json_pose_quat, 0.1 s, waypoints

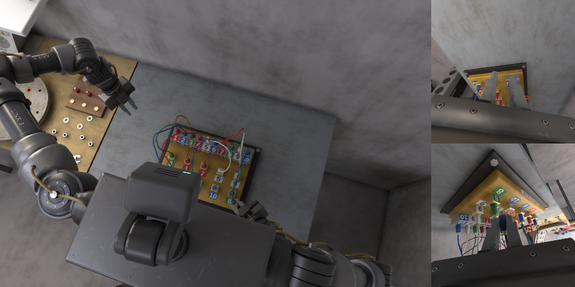R 211 -85 126, 38 60 -71, -85 53 -1, 13. L 414 380 197, -13 -28 -95, 91 -42 0, 21. Base. Camera 83 -101 1238, 27 13 -95, 31 -95 -4
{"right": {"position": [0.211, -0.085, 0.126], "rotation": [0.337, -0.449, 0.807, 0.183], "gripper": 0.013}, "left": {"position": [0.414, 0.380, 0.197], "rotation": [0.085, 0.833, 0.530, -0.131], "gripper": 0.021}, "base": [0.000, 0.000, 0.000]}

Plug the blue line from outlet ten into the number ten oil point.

{"right": {"position": [0.225, -0.035, 0.124], "rotation": [0.339, -0.396, 0.838, 0.159], "gripper": 0.000}}
